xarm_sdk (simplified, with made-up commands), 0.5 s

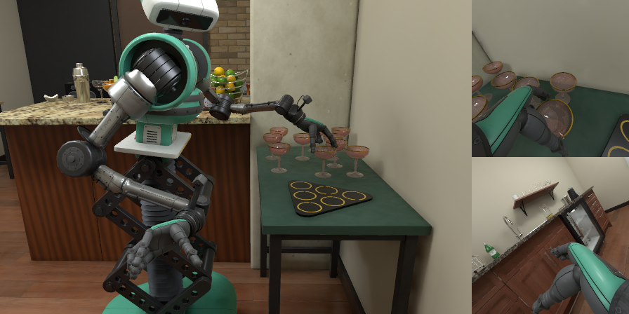R 119 -544 78, 31 -93 -20, -92 -34 17, 96, tips 15 -12 123, 21 106 124, 4 106 125, -13 107 122, -28 104 102. L 567 173 111, 29 -41 -86, -82 -58 0, 96, tips 15 12 123, 23 -104 125, 6 -105 125, -10 -40 66, -22 -39 60. Base. Camera 271 -1140 465, -3 96 -28, 100 3 -1
right.set_servo_cartesian([118.5, -543.7, 77.6, 139.8, -74.9, -30.4])
right.set_gripper_position(850)
right.move_thumb(14.9, -12.1, 123.1)
right.move_index(21.1, 105.7, 124.2)
right.move_middle(3.9, 106.3, 125.3)
right.move_ring(-12.6, 106.7, 121.6)
right.move_little(-28.1, 104.4, 102.2)
left.set_servo_cartesian([567.2, 173.5, 111.0, -179.9, -30.4, -54.8])
left.set_gripper_position(850)
left.move_thumb(15.1, 11.7, 123.2)
left.move_index(23.2, -103.6, 124.8)
left.move_middle(6.1, -105.5, 125.3)
left.move_ring(-10.2, -40.1, 66.1)
left.move_little(-21.6, -39.4, 59.6)
base.move(0.0, 0.0, 0.0)

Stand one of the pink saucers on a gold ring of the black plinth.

right.set_servo_cartesian([118.6, -543.8, 77.4, 139.8, -74.9, -30.5])
left.set_servo_cartesian([567.3, 173.5, 104.7, -179.9, -30.4, -54.8])
left.set_gripper_position(625)
left.move_thumb(15.3, -3.5, 125.9)
left.move_index(22.8, -91.9, 126.3)
left.move_middle(6.1, -96.1, 125.3)
left.move_ring(-10.2, -40.1, 64.1)
left.move_little(-20.6, -39.3, 57.6)
base.move(0.1, -0.1, 0.0)
